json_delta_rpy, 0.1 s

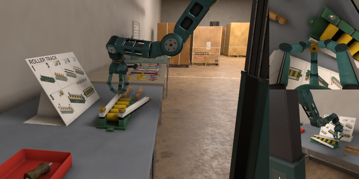R 499 -184 82, 0 0 -100, 10 100 0, 21, tips 0 -18 151, 16 9 151, -17 10 151. Base. Camera 346 901 349, 7 -97 -23, -100 -7 0

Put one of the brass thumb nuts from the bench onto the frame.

{"arm": {"position": {"x": 0.0, "y": 0.5, "z": 0.9}, "rotation": {"roll": 0.0, "pitch": 0.1, "yaw": -12.1}, "grip": 0.04}}
